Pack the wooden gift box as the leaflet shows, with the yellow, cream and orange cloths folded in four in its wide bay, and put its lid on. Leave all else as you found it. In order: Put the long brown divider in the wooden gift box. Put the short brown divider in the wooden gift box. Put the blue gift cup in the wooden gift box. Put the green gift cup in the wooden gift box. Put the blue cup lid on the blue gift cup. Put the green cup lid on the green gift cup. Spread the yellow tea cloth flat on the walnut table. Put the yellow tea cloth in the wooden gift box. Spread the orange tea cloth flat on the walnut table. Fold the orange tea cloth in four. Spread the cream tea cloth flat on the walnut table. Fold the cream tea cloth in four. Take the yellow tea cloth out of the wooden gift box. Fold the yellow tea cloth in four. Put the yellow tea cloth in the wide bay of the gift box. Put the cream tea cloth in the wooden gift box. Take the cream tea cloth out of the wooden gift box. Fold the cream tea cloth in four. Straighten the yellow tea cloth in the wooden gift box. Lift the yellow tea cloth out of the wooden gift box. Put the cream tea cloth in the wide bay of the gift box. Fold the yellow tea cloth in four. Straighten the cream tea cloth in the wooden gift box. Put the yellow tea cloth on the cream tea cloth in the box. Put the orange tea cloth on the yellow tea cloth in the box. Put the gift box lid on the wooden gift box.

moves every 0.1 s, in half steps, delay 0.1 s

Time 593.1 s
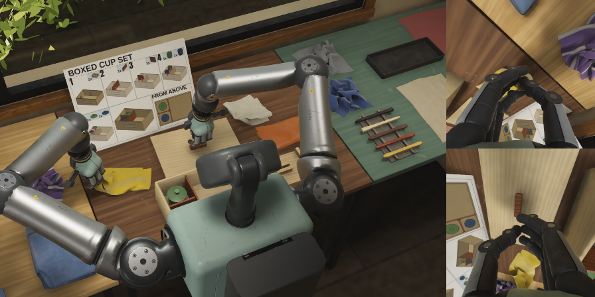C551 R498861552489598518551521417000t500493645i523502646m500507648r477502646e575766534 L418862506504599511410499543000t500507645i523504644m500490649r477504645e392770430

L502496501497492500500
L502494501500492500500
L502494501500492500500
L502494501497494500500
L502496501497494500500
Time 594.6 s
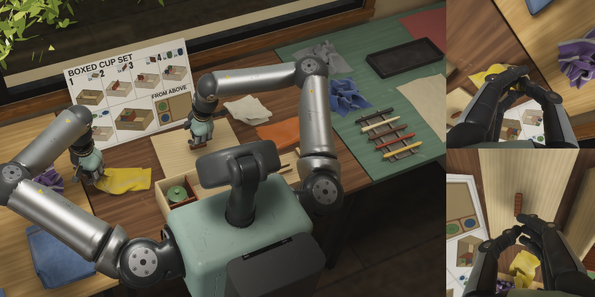C551 R498861552489598518551521417000t500493645i523502646m500507648r477502646e575766534 L418860508502600507402500522000t500507645i523504644m500490649r477504645e394768435

L503496500499494502500
L503494500497492500500
L502494501498492499500
L502496501500492500500
L502496501499494502500
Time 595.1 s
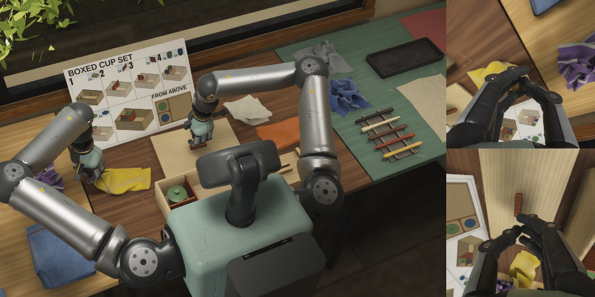C551 R498861552489598518551521417000t500493645i523502646m500507648r477502646e575766534 L418859509501600506401501515000t500507645i523504644m500490649r477504645e395768436

L502496501497494500500
L502494501497492500500
L502496501500492500500
L502496501500492500500
L503494500497494500500e508488509
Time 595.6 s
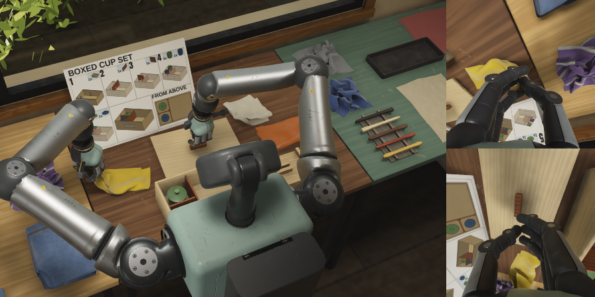C551 R498861552489598518551521417000t500493645i523502646m500507648r477502646e575766534 L418858509501600505400500508000t500507645i523504644m500490649r477504645e396768438

L502494501497494500500e511482511
L502494501500492500500e510488510
L502496501500492500500e508492509
L502496501500492500500
L502494501499492502500
